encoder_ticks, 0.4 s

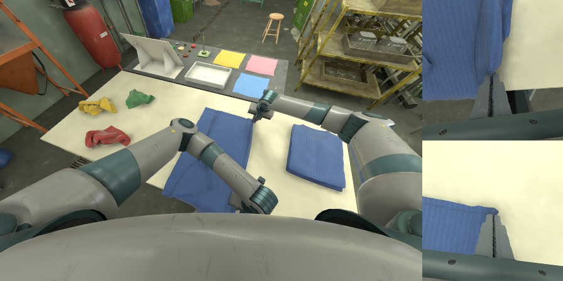R joints 62 39 -85 84 52 -65 74, 713 -281 855, 32 -3 -95, -35 -93 -8, 2. L joints 58 -14 -115 115 59 -97 116, 205 -116 859, 6 14 -99, -35 -93 -15, 4. Torso joints 848. Base. Head 0 58. Camera 124 -4 1559, 53 0 -85, 0 -100 0
2751,2491,1084,3005,2644,1311,2886,2,2710,1886,740,3352,2716,939,3363,4,848,0,0,2048,2047,2707

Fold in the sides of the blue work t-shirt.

2784,2442,1074,2996,2630,1233,2909,0,2750,1960,773,3470,2713,955,3379,0,849,0,0,2048,2047,2707
